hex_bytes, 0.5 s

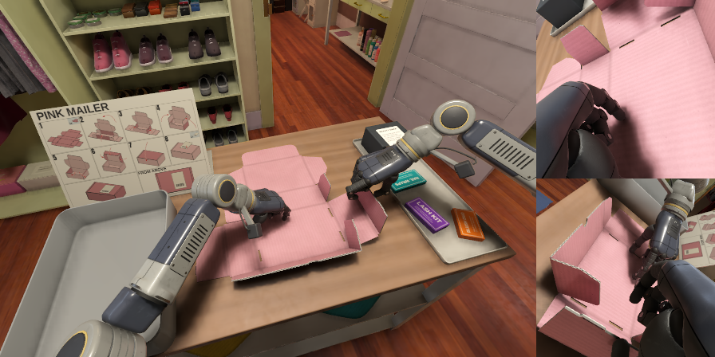R 211 482 372, -14 99 -2, -97 -14 -21, 26, tips 16 19 106, 16 76 108, 6 44 75, -10 40 66, -22 39 60. L -19 569 359, 0 100 0, -84 0 -54, 48, tips 15 -4 123, 15 -89 124, 6 -44 74, -10 -40 66, -22 -39 60. Base. Camera 584, -4 73 68, 100 5 0

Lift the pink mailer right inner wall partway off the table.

800C737C5800800800B6A8017F38068008008008008008008008008008008008007FD804802800800800A83800800800800800800800800800800800800800800800800800800
